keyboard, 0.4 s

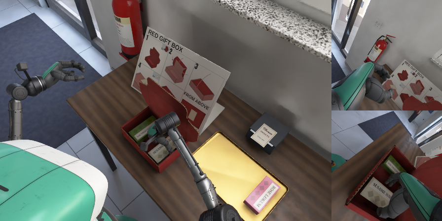R -38 876 448, 29 95 -14, -65 30 70, 70, tips 15 4 124, 23 89 125, 6 89 125, -10 40 65, -22 39 59. L -341 673 651, 94 31 11, 13 -2 -99, 30, tips 15 -25 124, 24 -69 125, 6 -70 126, -10 -40 66, -22 -39 59. Base. Camera 925, -3 82 57, 100 3 0

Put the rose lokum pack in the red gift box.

R> d15 r75 s25 i3 x1
